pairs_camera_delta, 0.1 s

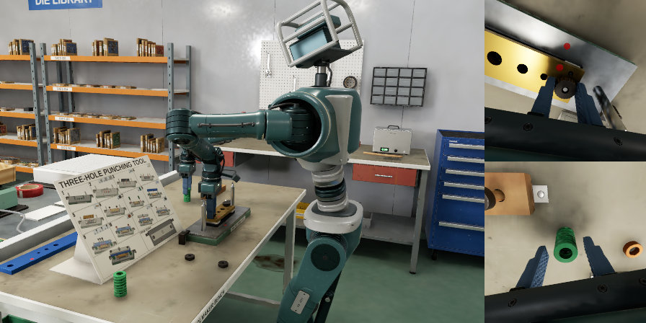R -242 123 1821, -6 98 21, -13 21 -97, 52. L -109 184 1465, -2 98 21, -18 20 -96, 30. Base. Camera 561, 2 -98 -21

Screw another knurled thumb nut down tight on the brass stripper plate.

R: position x=+0 y=+0 z=+0 | L: position x=+0 y=+0 z=+0 rotation rx=-0.9 ry=+28.0 rz=+5.5 grip=-30 | base forward=+0 left=+0 turn_left=+0.0
